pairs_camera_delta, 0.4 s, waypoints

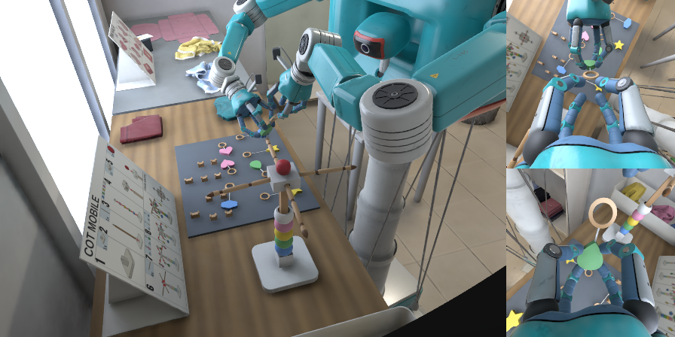R 33 -111 1019, 58 79 -20, -81 59 0, 33, tips 0 -23 122, 25 0 122, 0 24 122, -24 0 123. L 73 -154 922, -29 42 86, 14 -87 48, 24, tips 0 19 123, 19 0 123, 0 -18 123, -19 0 123. Base. Camera 771, -6 -78 -62

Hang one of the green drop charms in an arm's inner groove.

R: position x=+0 y=+0 z=+0 grip=-15 thumb thumb_x=+0 thumb_y=+7 thumb_z=-3 index index_x=-11 index_y=-2 index_z=-4 middle middle_x=+0 middle_y=-10 middle_z=-3 ring ring_x=+12 ring_y=-2 ring_z=-5 | L: position x=-10 y=+14 z=+31 rotation rx=-2.6 ry=-2.5 rz=+1.5 grip=+1 thumb thumb_x=+0 thumb_y=+0 thumb_z=-1 index index_x=+0 index_y=+0 index_z=-1 middle middle_x=+0 middle_y=+0 middle_z=+0 ring ring_x=+0 ring_y=+0 ring_z=-1 | base forward=+0 left=+0 turn_left=+0.0
